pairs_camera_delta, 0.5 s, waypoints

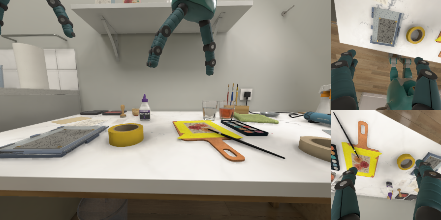R 43 -101 249, -12 94 32, -92 1 -39, 126, tips 0 -75 146, 12 74 147, -12 74 147. L -285 -173 233, 0 99 15, 99 -2 14, 126, tips 0 75 145, 12 -74 147, -12 -74 147. Camera 885, 0 -99 -14

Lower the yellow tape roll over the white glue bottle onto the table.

R: position x=-94 y=+59 z=+28 rotation rx=+12.7 ry=-15.8 rz=+4.8 | L: position x=-3 y=+0 z=-1 rotation rx=-0.1 ry=+0.0 rz=+0.1
